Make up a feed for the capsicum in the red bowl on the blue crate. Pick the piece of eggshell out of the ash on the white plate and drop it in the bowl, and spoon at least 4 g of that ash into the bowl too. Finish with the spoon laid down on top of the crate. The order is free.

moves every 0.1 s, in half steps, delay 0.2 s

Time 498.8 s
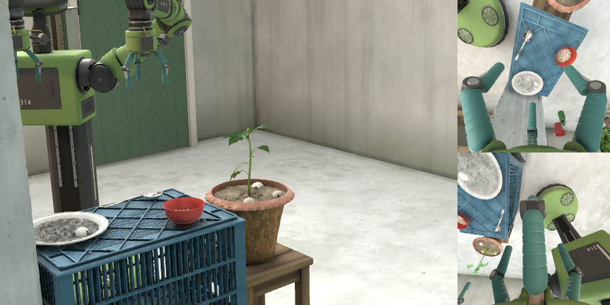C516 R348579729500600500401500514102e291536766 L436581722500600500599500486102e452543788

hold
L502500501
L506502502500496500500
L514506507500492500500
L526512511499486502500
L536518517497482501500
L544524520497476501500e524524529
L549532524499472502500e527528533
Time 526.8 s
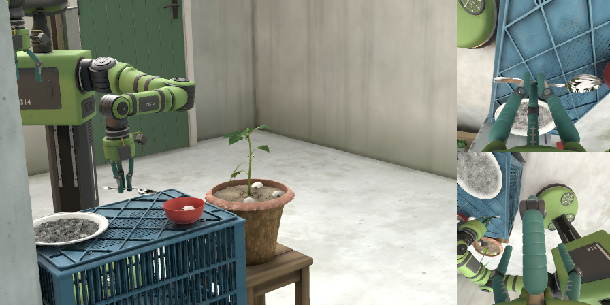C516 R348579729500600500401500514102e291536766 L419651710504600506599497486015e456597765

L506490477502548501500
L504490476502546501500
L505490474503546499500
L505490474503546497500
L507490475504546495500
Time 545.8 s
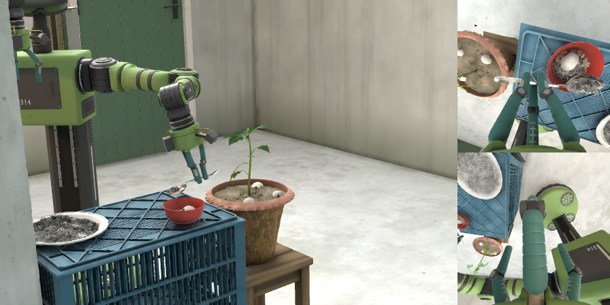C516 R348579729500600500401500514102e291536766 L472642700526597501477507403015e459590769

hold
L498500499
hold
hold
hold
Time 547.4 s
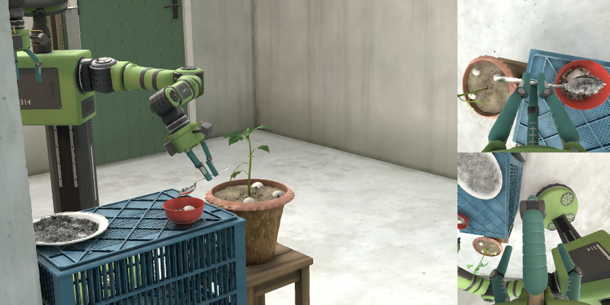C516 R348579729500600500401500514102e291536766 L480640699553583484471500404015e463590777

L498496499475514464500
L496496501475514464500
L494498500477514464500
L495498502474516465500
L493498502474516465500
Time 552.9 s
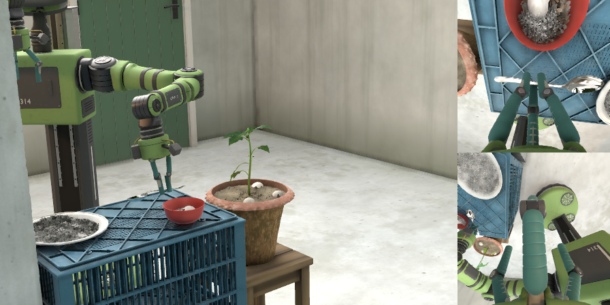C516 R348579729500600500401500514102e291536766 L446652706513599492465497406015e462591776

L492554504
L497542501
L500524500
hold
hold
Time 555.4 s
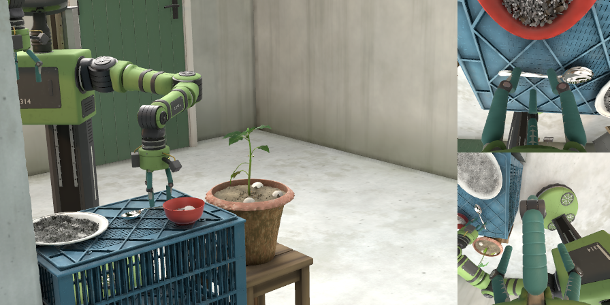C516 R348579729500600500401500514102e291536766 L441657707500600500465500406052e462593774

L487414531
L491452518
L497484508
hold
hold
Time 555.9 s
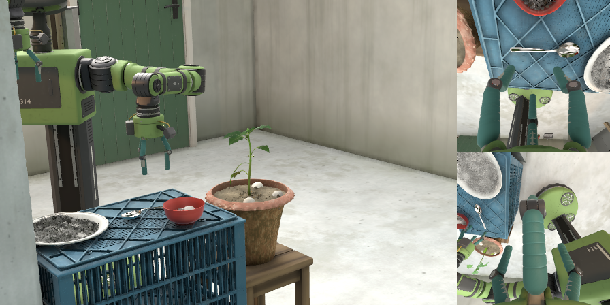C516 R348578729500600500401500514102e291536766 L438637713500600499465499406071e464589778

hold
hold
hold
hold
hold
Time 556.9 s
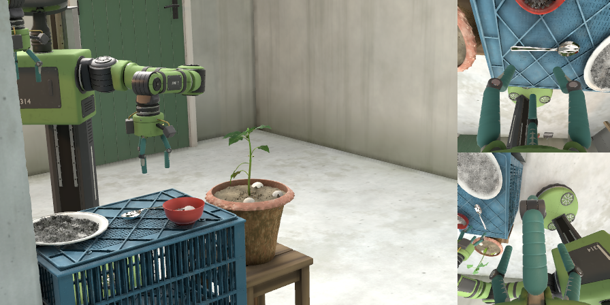C516 R348579729500600500401500514102e291536766 L438637713500600500465500406071e464588778

done
